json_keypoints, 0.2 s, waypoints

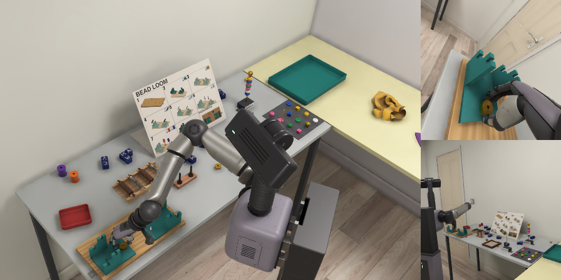R 471 67 837, -1 0 -100, 90 44 -1, 16, tips 2 25 103, 22 52 105, 6 56 105, -8 34 51. Base. Camera -48 847 2210, 22 -70 -68, -93 -35 7
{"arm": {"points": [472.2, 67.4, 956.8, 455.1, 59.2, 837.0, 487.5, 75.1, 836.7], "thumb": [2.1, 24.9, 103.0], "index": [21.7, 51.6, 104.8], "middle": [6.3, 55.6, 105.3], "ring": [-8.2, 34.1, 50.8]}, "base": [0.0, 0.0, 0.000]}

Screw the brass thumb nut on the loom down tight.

{"arm": {"points": [473.1, 65.7, 958.0, 463.0, 66.1, 838.0, 483.0, 66.4, 837.9], "thumb": [21.6, 51.0, 93.0], "index": [17.4, 38.8, 100.4], "middle": [4.8, 41.1, 99.2], "ring": [-8.2, 34.1, 48.7]}, "base": [0.0, -0.1, -0.001]}
